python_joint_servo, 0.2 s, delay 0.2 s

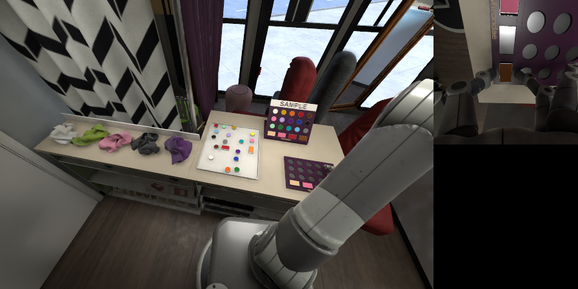R joints 39 33 -15 111 3 43 -68, 382 -392 35, 1 0 -100, 99 -11 1, 37, tips 0 -32 176, 30 120 161, 0 28 178, -30 117 164. Torso joints 759. Base. Camera 15 164 772, 62 6 -78, 10 -99 0
arm.servo_j([0.678, 0.568, -0.255, 1.945, 0.051, 0.753, -1.180])
arm.gripper.move(0.037)
arm.move_thumb(0.000, -0.032, 0.176)
arm.move_index(0.030, 0.120, 0.161)
arm.move_middle(0.000, 0.028, 0.178)
arm.move_ring(-0.030, 0.117, 0.164)
torso.move(0.759)
base.move(0.000, 0.000, 0.000)

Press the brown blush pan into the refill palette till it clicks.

arm.servo_j([0.677, 0.560, -0.256, 1.946, 0.046, 0.761, -1.181])
arm.gripper.move(0.039)
arm.move_thumb(0.000, -0.033, 0.176)
arm.move_index(0.030, 0.125, 0.156)
arm.move_middle(0.000, 0.030, 0.178)
arm.move_ring(-0.030, 0.124, 0.158)
